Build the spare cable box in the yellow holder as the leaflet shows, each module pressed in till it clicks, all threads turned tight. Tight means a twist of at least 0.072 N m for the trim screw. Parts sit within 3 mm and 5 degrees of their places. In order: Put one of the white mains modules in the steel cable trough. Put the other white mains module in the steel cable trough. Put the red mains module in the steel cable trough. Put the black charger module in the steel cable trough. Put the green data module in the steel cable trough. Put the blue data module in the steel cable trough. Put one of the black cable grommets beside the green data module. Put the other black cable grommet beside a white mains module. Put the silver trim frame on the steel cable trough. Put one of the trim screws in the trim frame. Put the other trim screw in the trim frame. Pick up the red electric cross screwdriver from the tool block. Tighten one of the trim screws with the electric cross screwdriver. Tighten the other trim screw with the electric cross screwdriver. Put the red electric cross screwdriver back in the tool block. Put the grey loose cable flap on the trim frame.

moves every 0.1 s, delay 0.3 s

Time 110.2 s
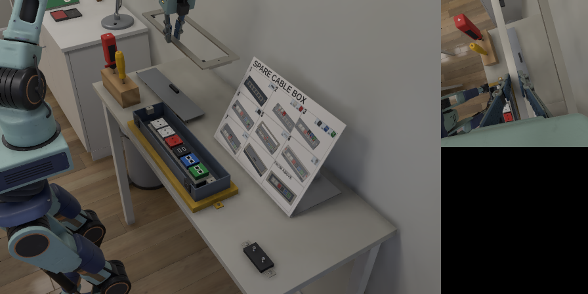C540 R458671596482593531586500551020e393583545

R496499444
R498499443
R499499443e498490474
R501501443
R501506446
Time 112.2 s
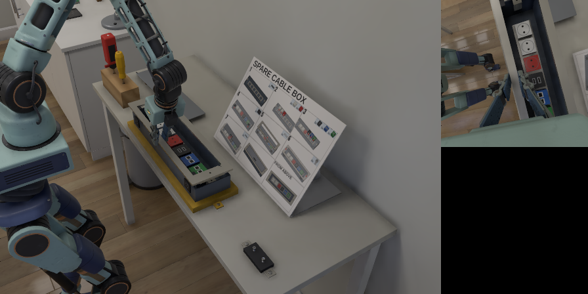C540 R454717523481593530586500551020e417586532

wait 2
R502502499501500499500
R503505498
R502505498501500499500
R501503499
R500504500
R500506500501500499500
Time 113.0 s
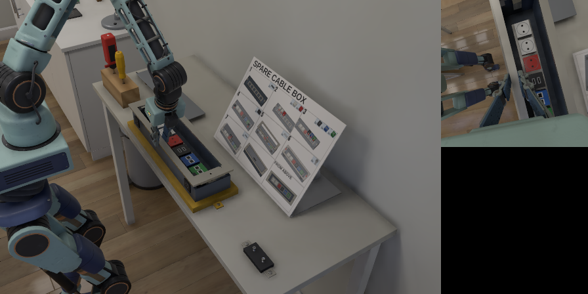C540 R454719523481593531586500552020e418587532

R500508500
R500507499
R500504500
hold
hold
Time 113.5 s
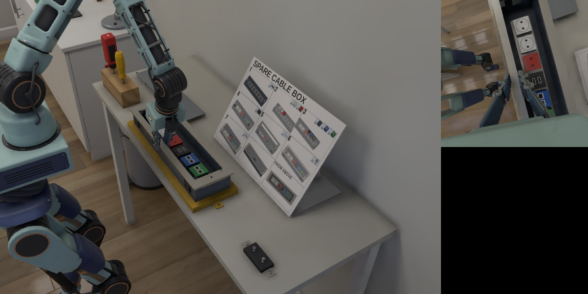C540 R454723523482593531586499551020e421589532

R500501500499500500514
R500499500
hold
hold
hold
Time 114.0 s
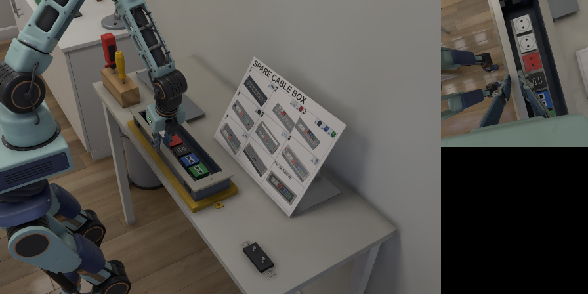C540 R454723523482593532586499551020e422590532

hold
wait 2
R500492500
R501484499
R505481492500498499500
R512484484499497499500
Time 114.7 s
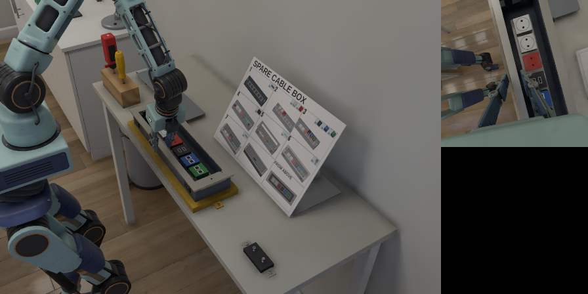C540 R454723523482593531586499551034e421589532

R521488473498495499500e509504496
R527493464497494499500
R530498460497493498500
R532500457496492497497
R532502458496491497500
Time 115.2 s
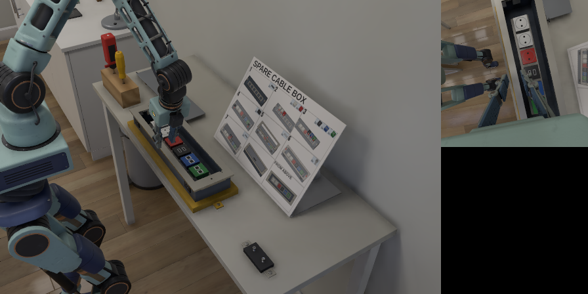C540 R459714516482594529583498555034e419586529

R532502459496491497500e525518489
R532503458496491496500e523518488
R532503458496491496500e522516485
R532503458496491496496e521516482
R532502458496491495497e519516481
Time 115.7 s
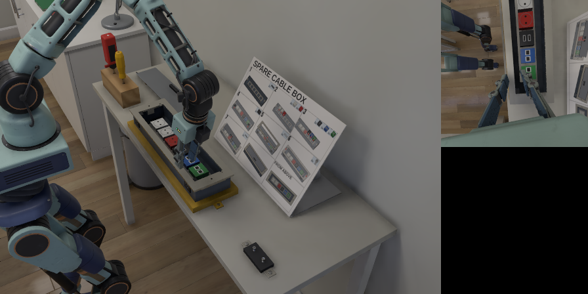C540 R477714493483596520574499568034e433595523

R531502458496491495500
R532502458496491495500
R533503458497490495500
R532503459497491495500
R532503458497491495500
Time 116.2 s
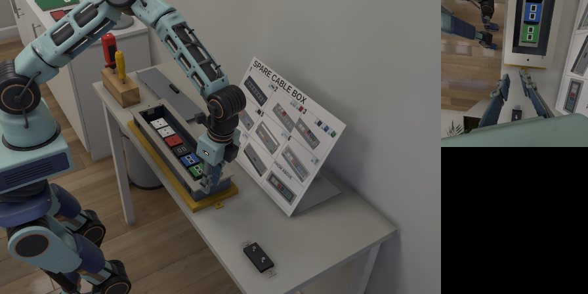C540 R494716470486598511560500580028e445604512

R533503458497491494500e514521472
R532506458498492494500e513524470
R531509460498493495500
R529516463498493496500
R525522469498494496500
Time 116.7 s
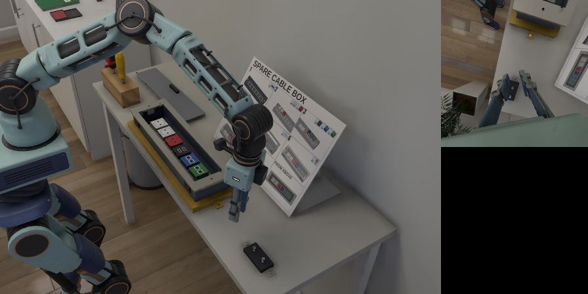C540 R512717447493600504545500589028e454615496

R515522481499496496500
R507518491499497497500
R504511498
hold
hold
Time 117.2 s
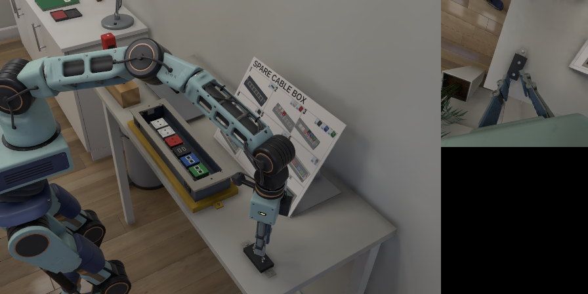C540 R525726430498600501534500594028e459631479

hold
hold
R500507499500500499500
R500514498
R500516499
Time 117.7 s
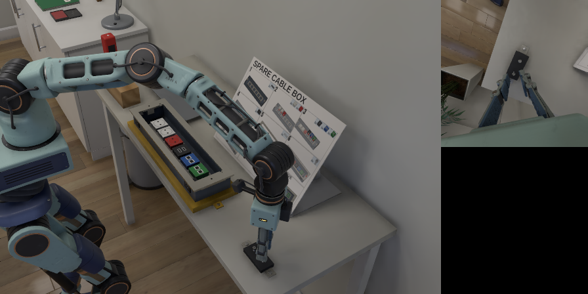C540 R526729429500600500533500594028e459632479

R501512499
R500507500
hold
hold
R501499500499500500472
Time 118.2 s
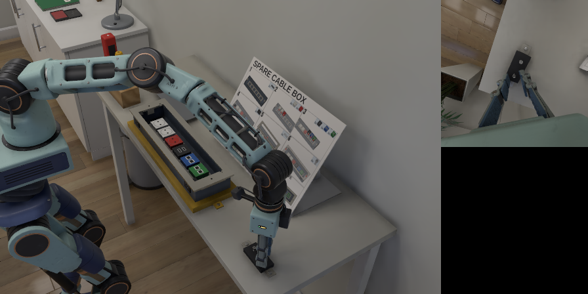C540 R526735429500600500533499594028e460635478

hold
R500500500
hold
hold
hold
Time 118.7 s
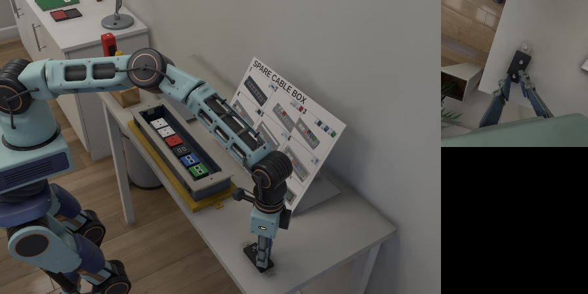C540 R526735429501600500533500594018e460636478

hold
hold
R500493500
R499485502
R495479508
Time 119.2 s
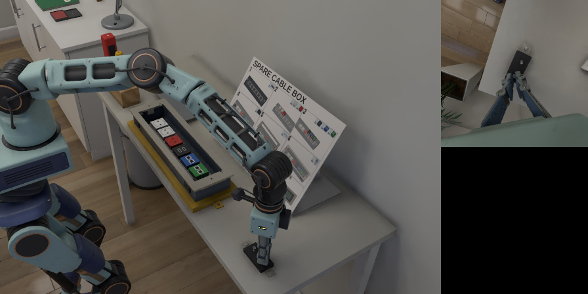C540 R526735429500600500533500594008e460635479

R490478517e496476521
R484478528e493469532
R479479537e489465538
R476482542e486466539
R474485544e483468538
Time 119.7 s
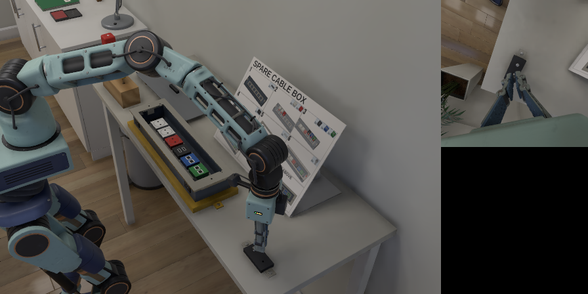C540 R523726434501600500533500594008e458628484

R474487544e481471535
R475487544501500501500e479473532
R475487544e477475531
R475489543
R475490544
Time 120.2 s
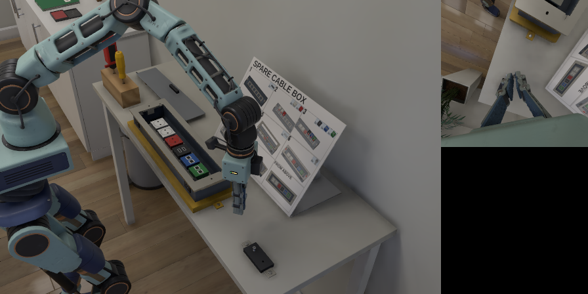C540 R510717457502600499533500594008e449609504

R476492543
R479497537
R483502530
R490508517
R496512507
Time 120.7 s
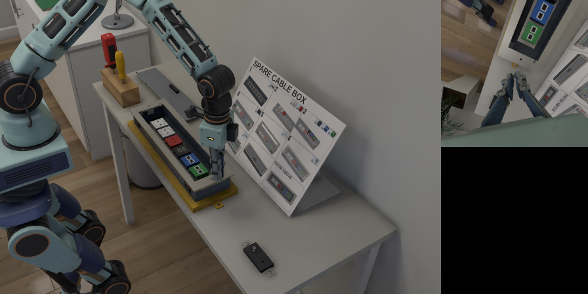C540 R496712480502600500533500594008e435595520

R499509502
Re502504503
hold
hold
hold
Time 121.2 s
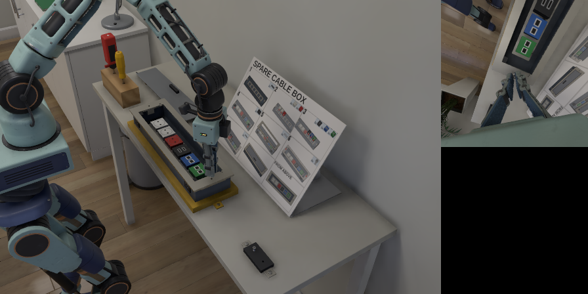C540 R492716487501600500533500594008e432594524

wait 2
R501501500502499499500
R502502500503499499500
R501503500503499499500
R500503500
R500505500
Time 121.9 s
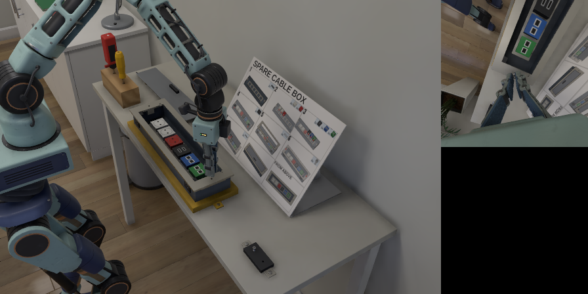C540 R493716487501600501533499594008e432594524

R500507501
hold
R500502500
hold
hold
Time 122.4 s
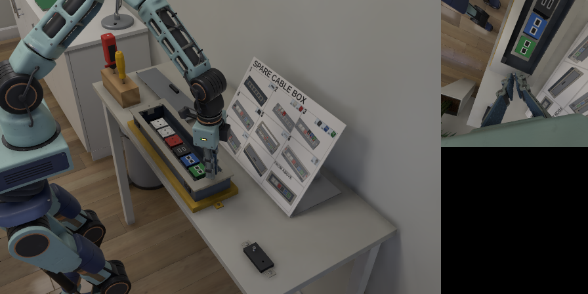C540 R493718487502600504532496595008e433595522

R501500499
R501501499
R500505499
R500507500
R500506500
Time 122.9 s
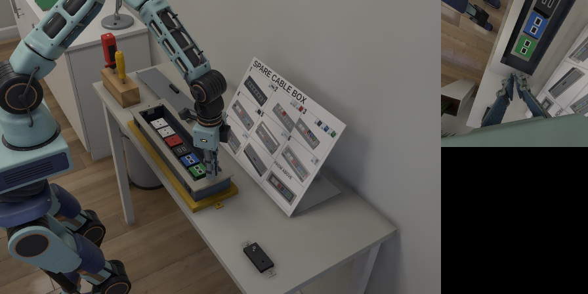C540 R493719486502600504532496595008e434595522

hold
hold
R500501500500500500516
R501500500
hold
hold
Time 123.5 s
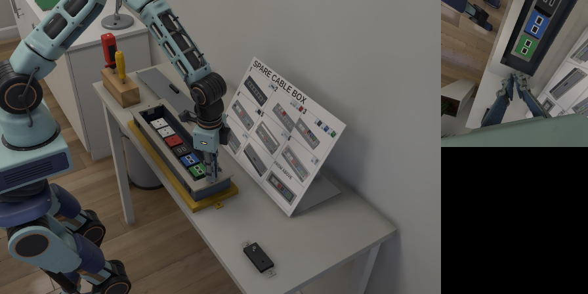C540 R493720486502600504532496595008e435596522

hold
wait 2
R499494500
R500488499
R503486494
R508489486499500500500
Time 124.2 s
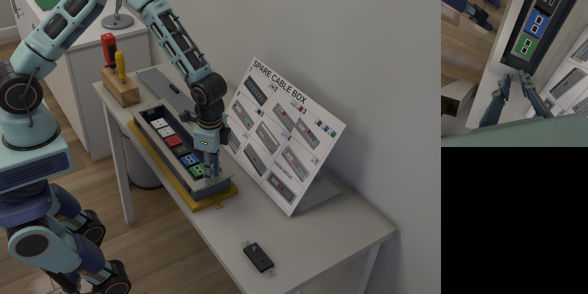C540 R493720486502600504532496595024e435596522

R514496475
R519503467499500501503
R522508462
R523512459499501500504e527525478
R523513459499501500500e526527477
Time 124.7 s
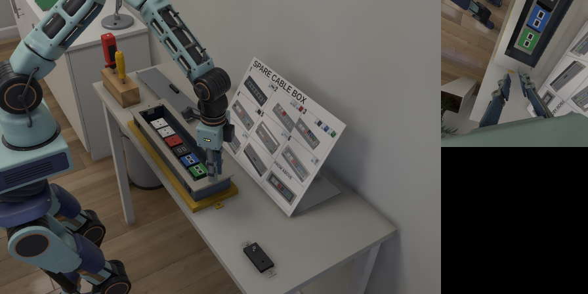C540 R496715480502600503532497595024e435595519

R524515459e524528474
R523515459499500500500
R522515459
R522514461499500499500
R520512465499500499500
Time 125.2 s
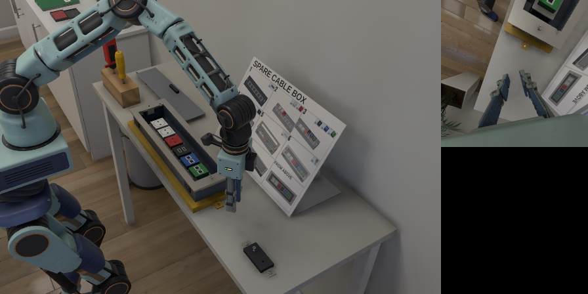C540 R509721459500600502533498595029e449609506

R515509475
R510506483499500499500
R505503492
hold
hold
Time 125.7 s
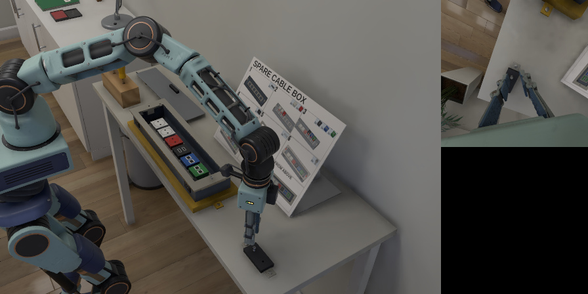C540 R520728440499600501532500595029e457624490

hold
hold
R501507498
R501514497500501500500
R500516498
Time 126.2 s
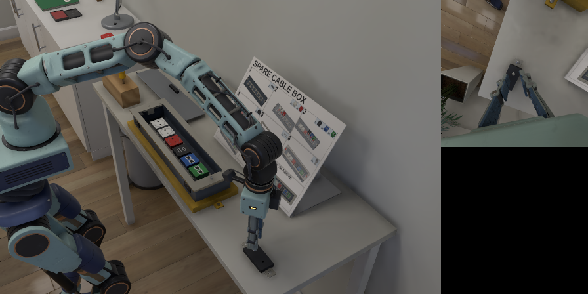C540 R521729438500600500532500595029e458625489

R500512499
R500507500
hold
hold
R500500500500500500472
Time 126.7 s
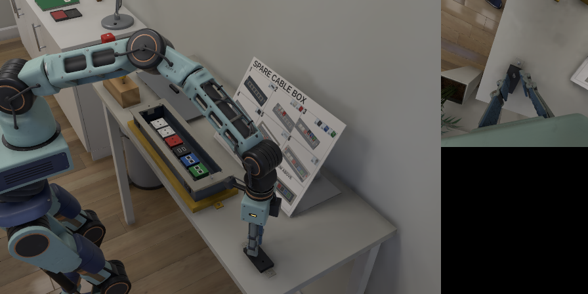C540 R521735437500600500533500594029e459628487

hold
hold
hold
hold
hold
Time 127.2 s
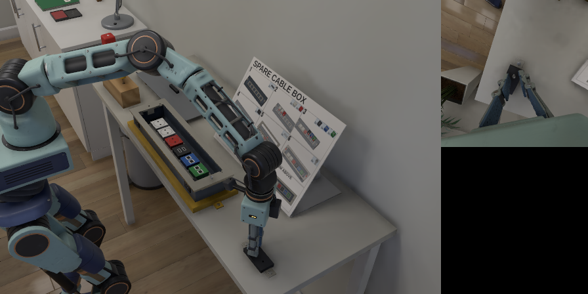C540 R521736437500600500533500594018e459629487

hold
hold
R500492500
R499484500e498493505
R498474503
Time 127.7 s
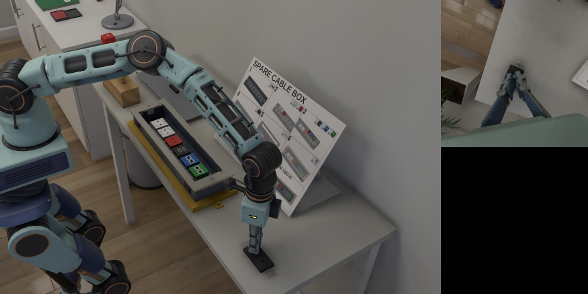C540 R521736437500600500533500594008e459629487

R495468509
R489466521
R481469531
R477477540
R474486544e480471537
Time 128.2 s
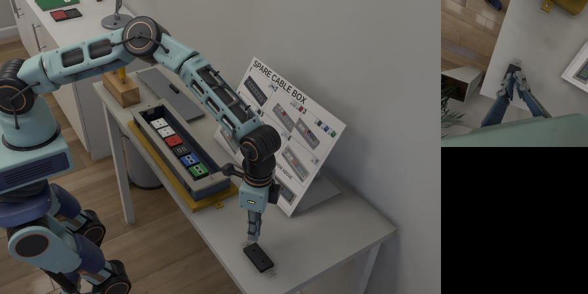C540 R519724440500600500533500594008e457622490

R473492547e478475537
R473496547e477478533
R472498548e475479532
R472498547e475481529
R472498548e473482527
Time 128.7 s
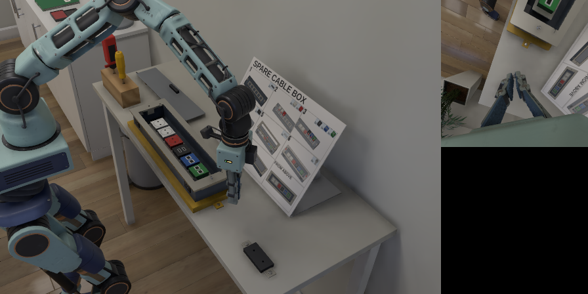C540 R506714462501600500533500594008e446604509

R473498547e472484525
R473498547e471485524
R472498547e470486522
R472498547e470487520
R473498548500499501500e469488519
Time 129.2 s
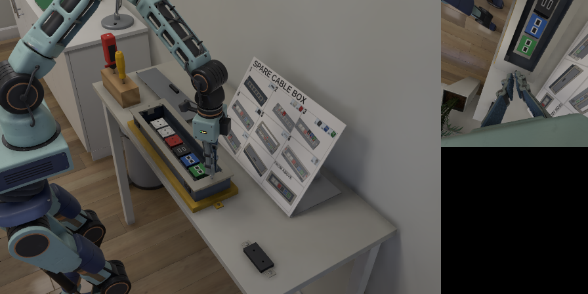C540 R491713488501600500534500594008e431593524

R474498546e470490517
R473498545e469492515
R472498547e468492514
R473498546e470494513
R474498547e470495512
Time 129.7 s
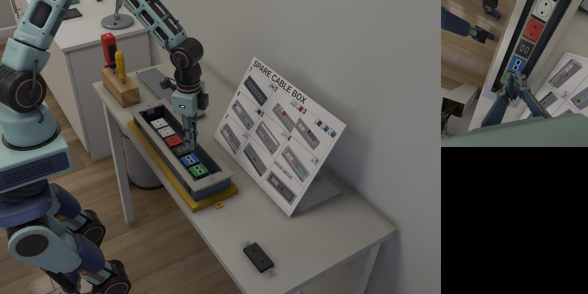C540 R476712514500600499533501594008e414586536

R473498546e471497511
R473498547e471498510
R473498547e472499509
R473498547e472500509
R474498545e474501509
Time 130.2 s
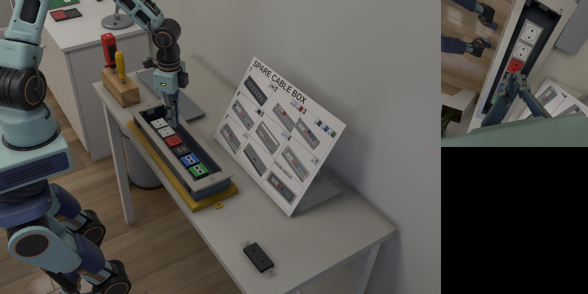C540 R461710539500600499533501594008e396583543

R473499547e475503510
R473501546e477505511
R476505541e482507511
R481509534e487509511
R489513521
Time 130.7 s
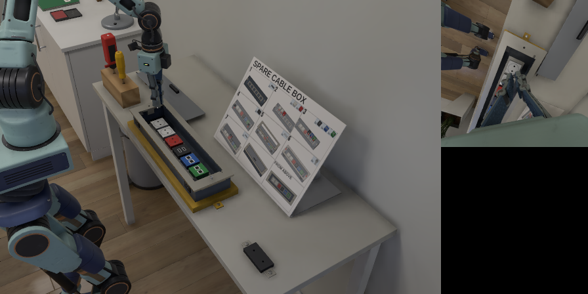C540 R446710565500600499533501594008e381584548

R496514508
R499509502
hold
hold
hold
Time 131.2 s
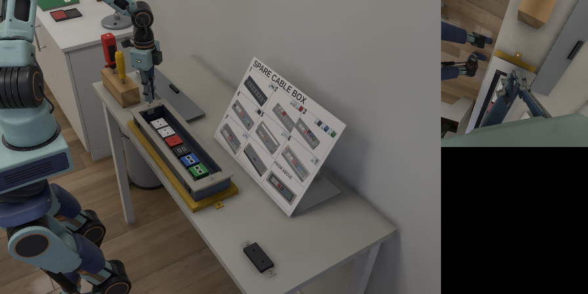C540 R439716577500600499533501594008e375589555

hold
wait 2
R498502500502500498500
R495503500504500497500
R496503500
R499503499501500500500
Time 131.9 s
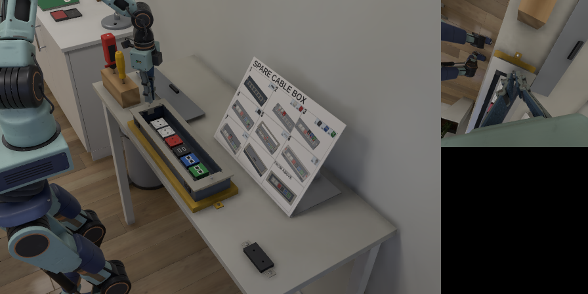C540 R439716577500600500533500594008e376589555

R500505500
R500507500
R500505500
hold
hold
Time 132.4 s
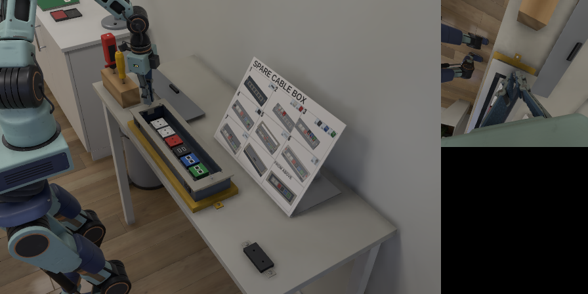C540 R437718577502600504533496594008e376587553

hold
R500502499
R500505499
R500508500
hold
R500502500
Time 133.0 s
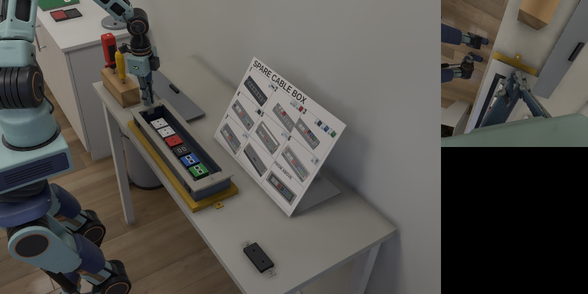C540 R437719577502600504533496594008e376588554

hold
hold
R500501500500500500516
R500500500
hold
hold
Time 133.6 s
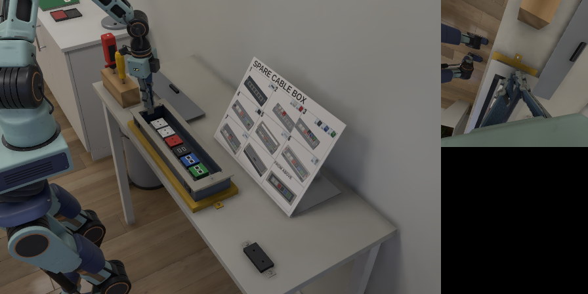C540 R437721577502600504533496594008e377589554

hold
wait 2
R500494500
R500487500500499500500
R500479500500497499500
R499472501499495498500
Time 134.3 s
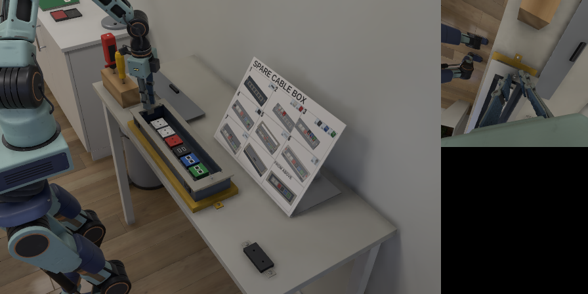C540 R437721577502600504533496594023e377589554

R498461502499492497500e481484481
R497453505498489496506
R495451508498487495500
R492451512498487495518
R488455517498486495500
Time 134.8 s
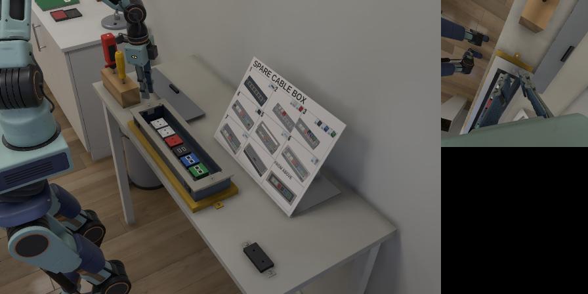C540 R437707577505600504526495597024e371582547

R484459524498485495522
R479468531498485494500e482498490
R475476537499485494515e480502497
R471487542500485494500
R470495543500485494500
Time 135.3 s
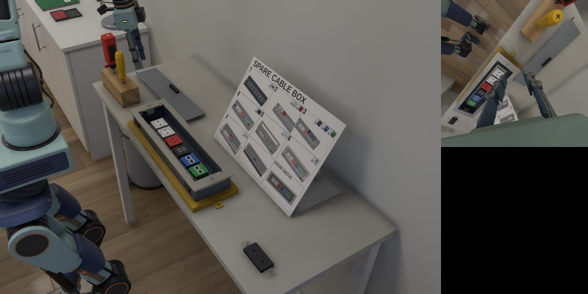C540 R431682585513599503500497600049e362574532

R470499543501484494500
R469500543501485495500
R469501543502486495500
R470502543502487495500e484513513
R471505541502488496500e484514514
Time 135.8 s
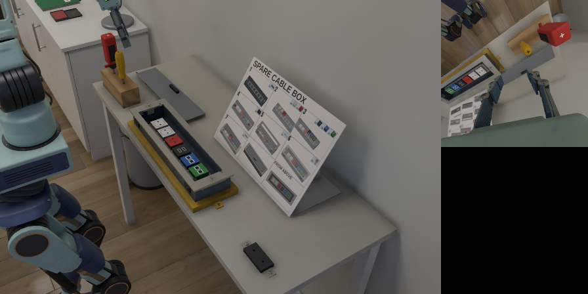C540 R416675606523597508471499596064e352576534

R475507535502490497500e488513514
R482510526502492498500
R490511515502495499500
R497506506
R499502501
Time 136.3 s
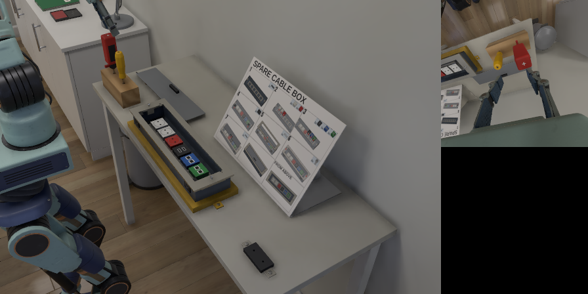C540 R400677628529594516450501587064e344584542

hold
hold
hold
R497507500
R494516500499501500500
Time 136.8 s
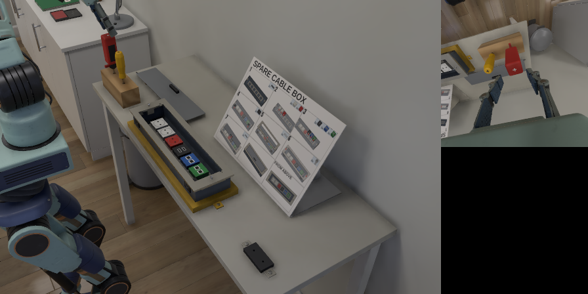C540 R397680632529594519446500584064e343586543

R495526501
R498532501
R500535500
R501533499
R500528499
